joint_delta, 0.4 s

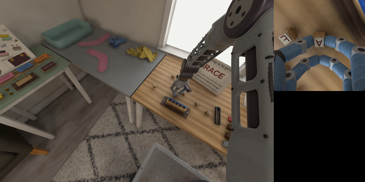R joints -25 58 96 0 25 -119, 761 248 27, 0 0 -100, -81 59 0, 15, tips 18 -15 145, 18 15 145, -18 6 142, -18 -6 142. Torso joints 491. Base. Camera 228 231 691, 47 32 -82, 57 -82 0

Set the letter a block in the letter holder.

R499485507500508506486t500516493i500478490m500488494r500512494 B500500500
